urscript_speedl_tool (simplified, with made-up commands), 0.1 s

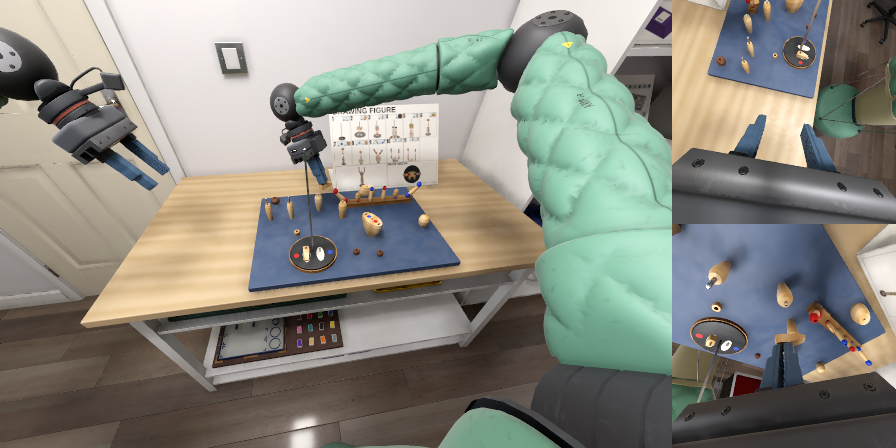R -39 335 595, 38 91 -18, 46 -1 89, 4. L -353 223 408, 50 86 8, 15 0 -99, 49. Camera 485, 0 65 76, 100 0 0

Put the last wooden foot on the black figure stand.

right: speedl(in_tool([-0.085, -0.087, 0.041, 0.59, -0.02, 1.32]), a=5)
right: rq_move(255)
left: speedl(in_tool([0.000, 0.000, 0.000, 0.00, 0.00, 0.00]), a=5)
left: rq_move(141)
